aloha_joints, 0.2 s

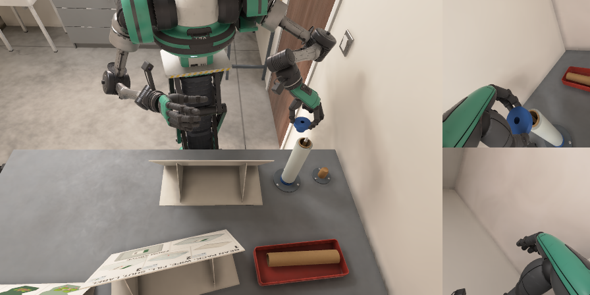R joints -3 26 -9 131 -123 12 -130, 449 -79 488, 36 93 11, 84 -38 39, 96, tips 15 -12 123, 21 106 124, 4 106 125, -13 107 122, -28 104 102. L joints 58 52 -54 120 32 -115 97, 466 260 358, 11 4 -99, -59 -80 -10, 44, tips 15 -17 125, 24 -76 125, 6 -77 125, -10 -43 56, -22 -42 51. Torso joints 454. Base. Camera 954 -177 987, -57 19 -80, 26 96 4
[1.009, 0.907, -0.942, 2.093, 0.564, -2.015, 1.695, 0.46, 0.015, -0.017, 0.125, 0.024, -0.076, 0.125, 0.006, -0.077, 0.125, -0.010, -0.043, 0.056, -0.022, -0.042, 0.051, -0.053, 0.453, -0.165, 2.282, -2.152, 0.204, -2.277, 1.00, 0.015, -0.012, 0.123, 0.021, 0.106, 0.124, 0.004, 0.106, 0.125, -0.013, 0.107, 0.122, -0.028, 0.104, 0.102, 0.454, 0.000, 0.000, 0.000]

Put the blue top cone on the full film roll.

[1.250, 0.955, -1.158, 1.931, 0.784, -2.020, 1.840, 0.31, 0.021, -0.064, 0.106, 0.021, -0.052, 0.119, 0.005, -0.053, 0.117, -0.011, -0.043, 0.055, -0.021, -0.041, 0.052, -0.054, 0.456, -0.164, 2.283, -2.148, 0.202, -2.279, 1.00, 0.015, -0.012, 0.123, 0.021, 0.106, 0.124, 0.004, 0.106, 0.125, -0.013, 0.107, 0.122, -0.028, 0.104, 0.102, 0.454, 0.000, 0.000, 0.000]
